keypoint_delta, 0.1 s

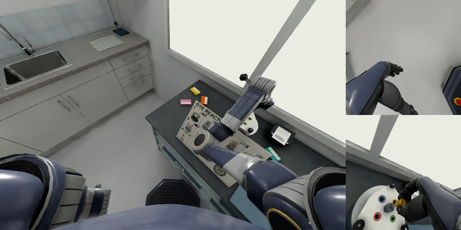R 432 507 398, 2 100 1, 92 -2 39, 11, tips 15 33 124, 23 58 125, 6 60 125, -10 43 56, -22 42 51. L -466 976 -58, 43 81 -40, 71 -57 -41, 96, tips 15 12 123, 21 -106 124, 4 -106 125, -13 -107 122, -28 -104 102. Base. Camera 1570, 0 82 57, 100 0 0

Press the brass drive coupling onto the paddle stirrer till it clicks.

R501503501508500502489501494t504528488i497485494m500485492r500499500l501500501 L500500500 B500500500
